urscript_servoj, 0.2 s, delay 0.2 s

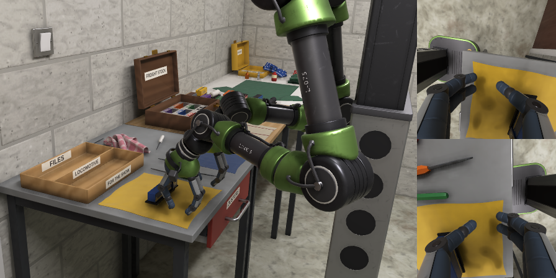R joints -45 -22 123 -29 -72 -131, 319 -52 845, 0 2 -100, -100 3 0, 34, tips 0 -26 145, 12 25 147, -12 25 146. L joints -27 -31 128 -21 -63 -146, 315 140 846, 0 0 -100, 100 5 0, 33, tips 0 26 145, 12 -25 146, -12 -25 146. Torso joints 663. Base. Camera -102 1063 1381, 34 -88 -33, -93 -37 5
servoj([-0.7861, -0.3874, 2.1399, -0.5061, -1.2615, -2.2815]) # right
rq_move(187) # right
set_thumb([0.000, -0.026, 0.145]) # right
set_index([0.012, 0.025, 0.147]) # right
set_middle([-0.012, 0.025, 0.146]) # right
servoj([-0.4742, -0.5389, 2.2357, -0.3720, -1.0962, -2.5472]) # left
rq_move(188) # left
set_thumb([0.000, 0.026, 0.145]) # left
set_index([0.012, -0.025, 0.146]) # left
set_middle([-0.012, -0.025, 0.146]) # left
set_torso([0.663])
set_base([0.000, 0.000, 0.0000])

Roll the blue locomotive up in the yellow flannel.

servoj([-0.8090, -0.3898, 2.1239, -0.5280, -1.2690, -2.2613]) # right
rq_move(186) # right
set_thumb([0.000, -0.027, 0.146]) # right
servoj([-0.4815, -0.5440, 2.2217, -0.3716, -1.0745, -2.5441]) # left
rq_move(187) # left
set_index([0.012, -0.025, 0.147]) # left
set_middle([-0.012, -0.025, 0.147]) # left
set_base([0.000, 0.000, 0.0001])
